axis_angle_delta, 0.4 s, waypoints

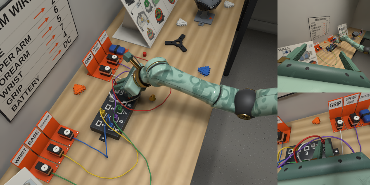R 706 -255 71, 73 0 -68, 0 -100 0, 10. L 454 296 404, 65 -72 -24, -76 -63 -18, 110. Base. Camera 392 231 826, 25 -52 -82, -92 -39 -4

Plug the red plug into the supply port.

right position: 0.0 0.0 -0.8; rotation: 0.72 0.69 0.05 1.4; gripper: 0.0
left position: -0.1 0.0 0.0; rotation: 0.27 -0.81 0.52 0.1
base: 0.0 0.0 0.1
